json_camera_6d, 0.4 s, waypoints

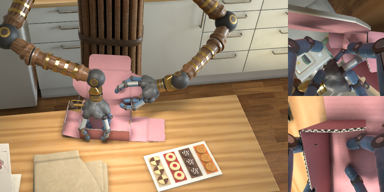R -219 166 1914, -5 86 52, 71 -33 62, 74, tips 0 -50 179, 43 -2 176, -2 44 176, -49 -1 178. L -99 -1 1940, -92 25 29, 38 48 79, 74, tips 0 45 178, 49 0 178, -1 -49 179, -49 -1 178. Base. Camera 2365, 5 -70 -71
{"right": {"position": [-0.219, 0.166, 1.914], "rotation": [-0.701, -0.397, 0.593, 0.711, -0.333, 0.619], "gripper": 0.074, "thumb": [0.000, -0.050, 0.179], "index": [0.043, -0.002, 0.176], "middle": [-0.002, 0.044, 0.176], "ring": [-0.049, -0.001, 0.178]}, "left": {"position": [-0.099, -0.001, 1.940], "rotation": [-0.057, -0.844, 0.533, 0.377, 0.476, 0.795], "gripper": 0.074, "thumb": [0.000, 0.045, 0.178], "index": [0.049, 0.000, 0.178], "middle": [-0.001, -0.049, 0.179], "ring": [-0.049, -0.001, 0.178]}, "base": [0.000, 0.000, 0.000]}

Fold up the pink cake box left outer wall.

{"right": {"position": [-0.219, 0.172, 1.920], "rotation": [-0.701, -0.389, 0.598, 0.711, -0.322, 0.625], "gripper": 0.080, "thumb": [0.000, -0.050, 0.178], "index": [0.049, 0.000, 0.178], "middle": [0.000, 0.049, 0.179], "ring": [-0.048, 0.000, 0.178]}, "left": {"position": [-0.097, 0.038, 1.905], "rotation": [-0.126, -0.951, 0.282, 0.271, 0.241, 0.932], "gripper": 0.081, "thumb": [0.000, 0.052, 0.179], "index": [0.049, 0.000, 0.178], "middle": [-0.001, -0.049, 0.179], "ring": [-0.049, 0.000, 0.179]}, "base": [0.000, 0.000, 0.000]}
